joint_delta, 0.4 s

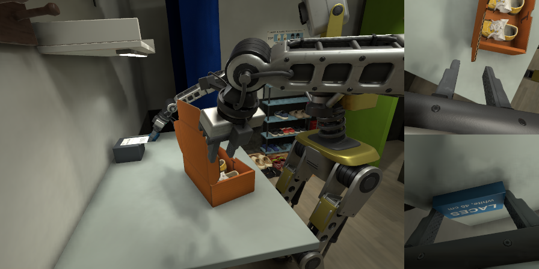R joints 80 42 -109 42 -94 33 29, 663 -478 17, 57 -19 -80, 32 95 0, 89. L joints 104 56 -100 89 118 -74 -50, 496 226 210, 8 -45 -89, -98 -17 0, 36. Torso joints 425. Base. Camera 617 600 412, -20 -91 -36, -97 24 -7

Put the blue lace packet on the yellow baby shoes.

R527524488549474514535496 L500501500501500500500500
